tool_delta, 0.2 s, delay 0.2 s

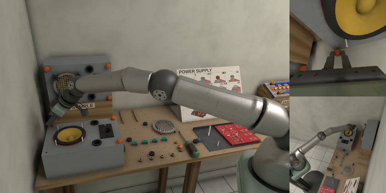R -382 523 774, -61 79 5, -7 0 -100, 20. Base. Camera 670, 2 45 89, 100 -4 0

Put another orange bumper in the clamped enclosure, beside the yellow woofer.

R504500505504500505480 B500500500
